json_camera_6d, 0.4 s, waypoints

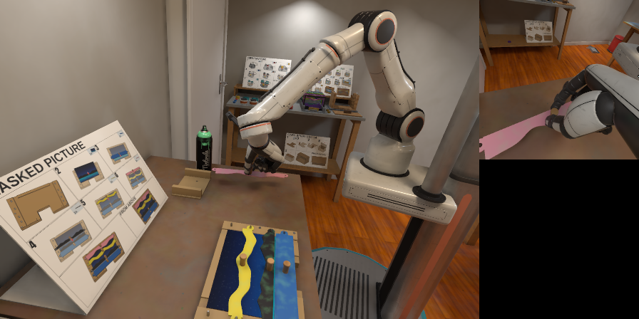R 47 40 965, -32 70 64, 75 -23 63, 0, tips 29 53 178, 31 83 176, 8 51 102, -13 47 96, -28 48 88. Base. Camera 519, 7 -90 -43
{"arm": {"position": [0.047, 0.040, 0.965], "rotation": [-0.584, -0.674, 0.453, 0.746, -0.226, 0.626], "gripper": 0.000, "thumb": [0.029, 0.053, 0.178], "index": [0.031, 0.083, 0.176], "middle": [0.008, 0.051, 0.102], "ring": [-0.013, 0.047, 0.096], "little": [-0.028, 0.048, 0.088]}, "base": [0.000, 0.000, 0.000]}

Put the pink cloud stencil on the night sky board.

{"arm": {"position": [0.024, 0.089, 0.842], "rotation": [-0.838, -0.536, 0.100, 0.340, -0.371, 0.864], "gripper": 0.000, "thumb": [0.031, 0.067, 0.173], "index": [0.030, 0.072, 0.172], "middle": [0.008, 0.050, 0.103], "ring": [-0.013, 0.047, 0.095], "little": [-0.026, 0.048, 0.089]}, "base": [0.000, 0.000, 0.000]}
